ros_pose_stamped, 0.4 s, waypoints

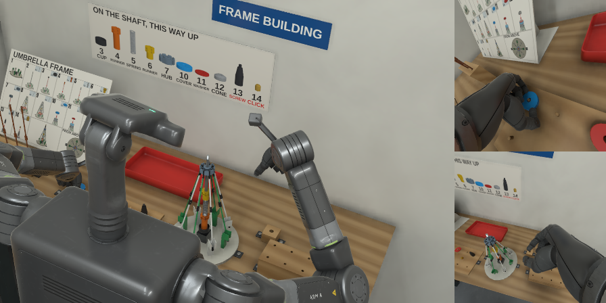R 489 -92 381, 4 50 -87, 100 -9 0, 5, tips 15 32 124, 16 61 125, 6 43 74, -10 41 66, -22 40 59. L 548 528 4, 12 -10 -99, -64 -76 0, 22, tips 17 -21 106, 17 -72 108, 6 -44 69, -10 -40 61, -21 -40 55. Base. Camera -572 -457 1247, 74 32 -59, 44 -90 6
right_pose: {position: {x: 0.4891, y: -0.0920, z: 0.3808}, orientation: {x: -0.714, y: -0.651, z: -0.190, w: 0.175}}
right_gripper: {position: 0.0048}
right_thumb: {thumb_x: 0.0152, thumb_y: 0.0324, thumb_z: 0.1241}
right_index: {index_x: 0.0157, index_y: 0.0611, index_z: 0.1251}
right_middle: {middle_x: 0.0061, middle_y: 0.0434, middle_z: 0.0744}
right_ring: {ring_x: -0.0102, ring_y: 0.0406, ring_z: 0.0663}
right_little: {little_x: -0.0217, little_y: 0.0395, little_z: 0.0591}
left_pose: {position: {x: 0.5483, y: 0.5277, z: 0.0038}, orientation: {x: 0.936, y: -0.342, z: 0.073, w: 0.028}}
left_gripper: {position: 0.0220}
left_thumb: {thumb_x: 0.0166, thumb_y: -0.0206, thumb_z: 0.1064}
left_index: {index_x: 0.0167, index_y: -0.0717, index_z: 0.1077}
left_middle: {middle_x: 0.0064, middle_y: -0.0436, middle_z: 0.0691}
left_ring: {ring_x: -0.0097, ring_y: -0.0401, ring_z: 0.0613}
left_little: {little_x: -0.0209, little_y: -0.0400, little_z: 0.0551}
base: {forward: 0.0000, left: 0.0000, turn_left: 0.000}

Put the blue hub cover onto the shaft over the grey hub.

right_pose: {position: {x: 0.4894, y: -0.0919, z: 0.3806}, orientation: {x: -0.714, y: -0.651, z: -0.190, w: 0.175}}
right_gripper: {position: 0.0050}
right_thumb: {thumb_x: 0.0151, thumb_y: 0.0325, thumb_z: 0.1241}
right_index: {index_x: 0.0156, index_y: 0.0610, index_z: 0.1251}
right_middle: {middle_x: 0.0060, middle_y: 0.0433, middle_z: 0.0745}
right_ring: {ring_x: -0.0103, ring_y: 0.0406, ring_z: 0.0665}
right_little: {little_x: -0.0215, little_y: 0.0396, little_z: 0.0591}
left_pose: {position: {x: 0.5485, y: 0.5277, z: 0.0116}, orientation: {x: 0.937, y: -0.340, z: 0.074, w: 0.027}}
left_gripper: {position: 0.0072}
left_thumb: {thumb_x: 0.0166, thumb_y: -0.0265, thumb_z: 0.1050}
left_index: {index_x: 0.0177, index_y: -0.0649, index_z: 0.1061}
left_middle: {middle_x: 0.0064, middle_y: -0.0436, middle_z: 0.0647}
left_ring: {ring_x: -0.0097, ring_y: -0.0406, ring_z: 0.0579}
left_little: {little_x: -0.0212, little_y: -0.0407, little_z: 0.0523}
